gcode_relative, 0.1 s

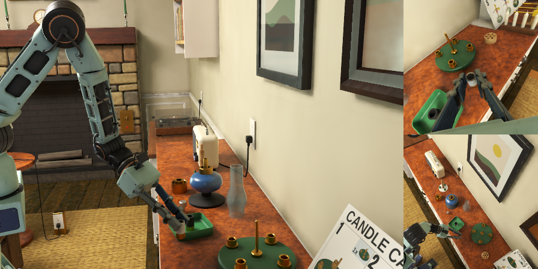R 456 -220 96, 43 -68 -59, -84 -54 1, 23. Camera 145 -1065 542, 40 88 -24, 91 -42 -3

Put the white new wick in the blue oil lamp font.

G91 G1 X0.5 Y0.1 Z4.0 A0.0 B0.0 C0.2 S12.4
